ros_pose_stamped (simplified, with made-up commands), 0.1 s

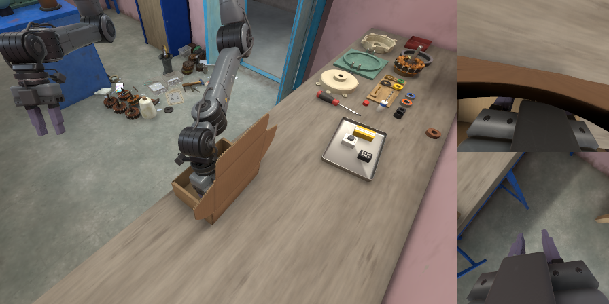R 501 -191 950, 46 10 -88, 20 -98 0, 36. L 591 283 805, 17 24 -96, 82 -57 0, 62. Base. Camera 917 328 1409, -64 -3 -77, -8 100 2
right_pose: {position: {x: 0.5007, y: -0.1908, z: 0.9497}, orientation: {x: -0.965, y: -0.096, z: -0.242, w: 0.026}}
right_gripper: {position: 0.0363}
left_pose: {position: {x: 0.5915, y: 0.2826, z: 0.8051}, orientation: {x: -0.875, y: -0.461, z: -0.133, w: 0.068}}
left_gripper: {position: 0.0618}
base: {forward: 0.0000, left: 0.0000, turn_left: 0.000}

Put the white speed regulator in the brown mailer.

right_pose: {position: {x: 0.5010, y: -0.1907, z: 0.9499}, orientation: {x: -0.965, y: -0.096, z: -0.242, w: 0.026}}
left_pose: {position: {x: 0.5902, y: 0.2811, z: 0.8157}, orientation: {x: -0.875, y: -0.461, z: -0.133, w: 0.068}}
base: {forward: -0.0001, left: 0.0000, turn_left: 0.000}
